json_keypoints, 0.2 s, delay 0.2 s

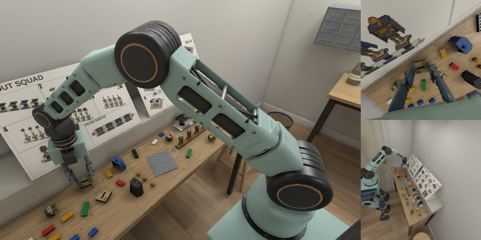R 525 324 51, 0 1 -100, -25 -97 -1, 39. Base. Camera -9 336 635, 60 -51 -61, -64 -77 1
{"arm": {"points": [525.5, 323.0, 170.9, 532.4, 352.8, 51.2, 517.8, 295.2, 50.7]}, "base": [0.0, 0.0, 0.000]}

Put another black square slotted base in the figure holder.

{"arm": {"points": [534.6, 235.9, 212.2, 538.0, 262.1, 92.4, 529.0, 212.2, 92.0]}}
